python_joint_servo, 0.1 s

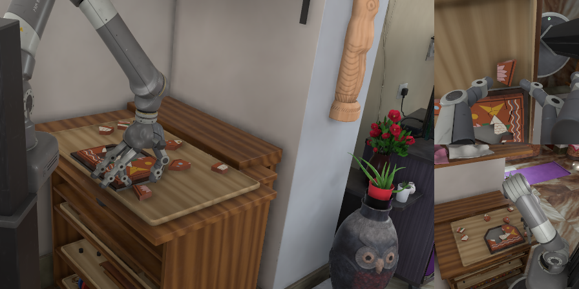R joints -1 38 -66 136 40 51 116, 248 -300 59, -3 4 -100, -58 82 4, 56, tips 0 -41 176, 30 124 157, 0 38 178, -30 124 157. Torso joints 711. Base. Camera -999 -486 706, 92 -2 -38, 3 -99 10
arm.servo_j([-0.011, 0.655, -1.148, 2.370, 0.694, 0.886, 2.024])
arm.gripper.move(0.056)
arm.move_thumb(0.000, -0.041, 0.176)
arm.move_index(0.030, 0.124, 0.157)
arm.move_middle(0.000, 0.038, 0.178)
arm.move_ring(-0.030, 0.124, 0.157)
torso.move(0.711)
base.move(0.000, 0.000, 0.000)

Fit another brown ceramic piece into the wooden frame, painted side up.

arm.servo_j([0.026, 0.674, -1.136, 2.372, 0.741, 0.874, 2.028])
arm.gripper.move(0.057)
